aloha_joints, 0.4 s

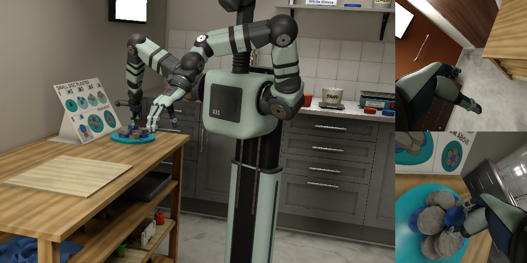R joints 149 50 -86 105 0 2 50, -12 -685 69, -1 2 -100, -67 -75 -1, 34, tips 13 8 104, 13 71 106, 6 37 53, -9 36 47. L joints 146 17 54 107 56 -9 -4, 516 84 278, 0 0 -100, -100 0 0, 81, tips 13 10 103, 18 -89 104, 3 -89 105, -11 -90 102. Torso joints 722. Base. Camera 1334 951 549, -73 -65 -23, -68 73 6
[2.542, 0.305, 0.941, 1.863, 0.983, -0.154, -0.066, 1.00, 0.013, 0.010, 0.103, 0.018, -0.089, 0.104, 0.003, -0.089, 0.105, -0.011, -0.090, 0.102, 2.603, 0.878, -1.507, 1.838, -0.001, 0.028, 0.879, 0.42, 0.013, 0.008, 0.104, 0.013, 0.071, 0.106, 0.006, 0.037, 0.053, -0.009, 0.036, 0.047, 0.722, 0.000, 0.000, 0.000]

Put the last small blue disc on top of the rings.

[2.542, 0.306, 0.941, 1.864, 0.983, -0.154, -0.067, 1.00, 0.013, 0.010, 0.103, 0.018, -0.089, 0.104, 0.003, -0.089, 0.105, -0.011, -0.090, 0.102, 2.616, 0.850, -1.536, 1.850, -0.024, 0.013, 0.870, 0.48, 0.013, 0.004, 0.105, 0.013, 0.074, 0.106, 0.006, 0.036, 0.057, -0.009, 0.035, 0.051, 0.722, 0.000, 0.000, 0.000]
